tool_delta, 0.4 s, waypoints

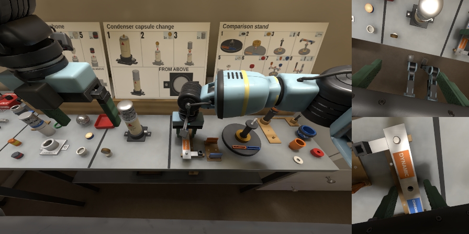R 42 434 279, -1 100 0, -100 -1 1, 52. L -195 204 169, 0 100 0, 100 0 -2, 110. Base. Head 1 49. Camera 465, 0 75 66, 100 0 0

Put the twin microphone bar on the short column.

R500500500500500500470 E501500
